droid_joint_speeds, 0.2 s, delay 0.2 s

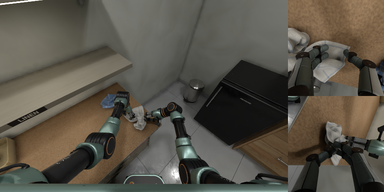R joints 13 -8 77 37 -82 -84, 510 -17 881, 10 70 -71, 10 70 71, 0, tips 0 -7 145, 12 1 145, -12 4 146. L joints 31 -11 52 -9 -84 -113, 565 129 830, -1 -2 -100, 50 86 -2, 38, tips 0 28 145, 12 -27 146, -12 -27 147. Torso joints 836. Base. Head 0 50. Camera 131 0 1593, 64 0 -77, 0 -100 0

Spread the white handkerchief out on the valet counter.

[0.00, 0.00, 0.01, 0.00, 0.00, 0.00, 1.00, 0.000, 0.000, 0.000, 0.000, 0.000, 0.000, 0.000, 0.000, 0.000, 0.02, 0.01, -0.12, 0.01, 0.10, 0.01, 0.70, 0.000, 0.000, 0.000, 0.000, 0.000, 0.000, 0.000, 0.000, 0.000, 0.000, 0.000, 0.000, 0.00, 0.00, 0.00]
